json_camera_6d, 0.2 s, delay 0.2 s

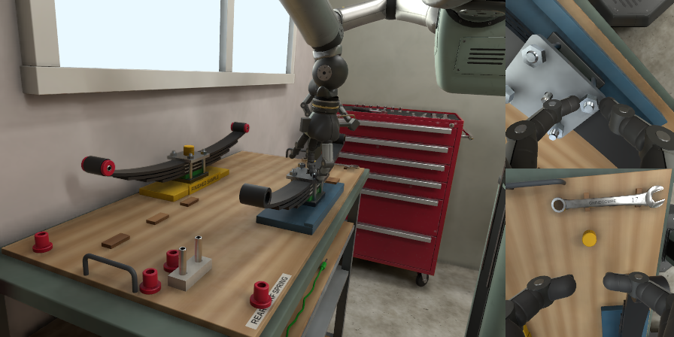R 231 -171 1282, -4 96 26, 91 14 -39, 23, tips 0 -21 128, 23 98 133, 0 20 131, -23 102 129. L 152 9 882, -7 94 34, 27 35 -90, 18, tips 0 19 145, 23 -103 129, 0 -17 146, -23 -101 130. Base. Camera 343, 5 -96 -26
{"right": {"position": [0.231, -0.171, 1.282], "rotation": [0.410, -0.224, 0.884, 0.911, 0.140, -0.387], "gripper": 0.023, "thumb": [0.000, -0.021, 0.128], "index": [0.023, 0.098, 0.133], "middle": [0.000, 0.020, 0.131], "ring": [-0.023, 0.102, 0.129]}, "left": {"position": [0.152, 0.009, 0.882], "rotation": [0.959, -0.032, 0.280, 0.273, 0.347, -0.897], "gripper": 0.018, "thumb": [0.000, 0.019, 0.145], "index": [0.023, -0.103, 0.129], "middle": [0.000, -0.017, 0.146], "ring": [-0.023, -0.101, 0.130]}, "base": [0.000, 0.000, 0.000]}

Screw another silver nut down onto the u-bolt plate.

{"right": {"position": [0.233, -0.172, 1.280], "rotation": [0.410, -0.224, 0.884, 0.911, 0.141, -0.387], "gripper": 0.023, "thumb": [0.000, -0.022, 0.129], "index": [0.023, 0.102, 0.129], "middle": [0.000, 0.020, 0.131], "ring": [-0.023, 0.102, 0.130]}, "left": {"position": [0.153, 0.010, 0.880], "rotation": [0.870, -0.102, 0.482, 0.486, 0.341, -0.805], "gripper": 0.000, "thumb": [0.000, 0.013, 0.144], "index": [0.023, -0.097, 0.134], "middle": [0.000, -0.009, 0.144], "ring": [-0.023, -0.097, 0.134]}, "base": [0.000, 0.000, 0.000]}
